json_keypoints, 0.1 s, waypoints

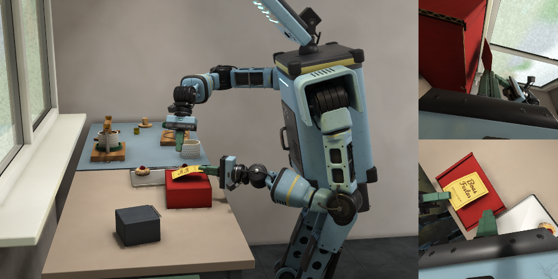R 492 -61 160, 12 41 -91, 96 -27 0, 0. L 407 42 109, 94 -35 1, -1 0 100, 0. Base. Camera 453 1843 703, -4 -97 -26, -100 4 0
{"right": {"points": [478.0, -110.2, 268.5, 482.4, -58.6, 159.8, 501.7, -63.9, 159.9]}, "left": {"points": [294.3, 84.0, 108.4, 406.5, 41.8, 119.5, 406.7, 41.7, 99.5]}, "base": [0.0, 0.0, 0.000]}

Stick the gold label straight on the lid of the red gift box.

{"right": {"points": [482.1, -48.3, 238.7, 486.3, 3.3, 130.0, 505.6, -2.0, 130.1]}, "left": {"points": [296.9, 86.0, 97.3, 409.2, 44.2, 108.3, 409.4, 44.1, 88.3]}, "base": [0.0, -0.1, 0.000]}
